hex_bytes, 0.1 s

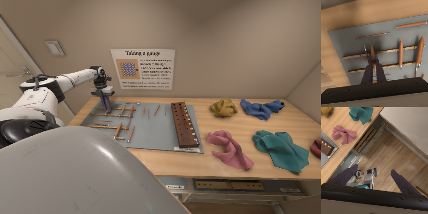R 344 213 -122, 7 99 13, 51 8 -86, 128. L -368 508 552, -2 99 -17, 100 0 -9, 11. Base. Head 42 41. Camera 544, 0 66 75, 100 0 0

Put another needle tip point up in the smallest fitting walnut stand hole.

8008008008008008000007F48397997BD86885EFFF800800800800800
